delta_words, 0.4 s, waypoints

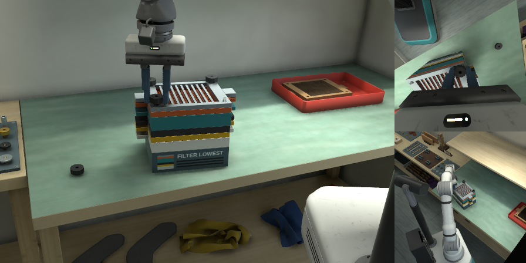R -73 327 811, 0 100 0, -100 0 0, 26. Camera 1302, 1 45 90, 100 -3 0

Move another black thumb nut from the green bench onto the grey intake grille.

R left 1 down 1 cw 53 close 10
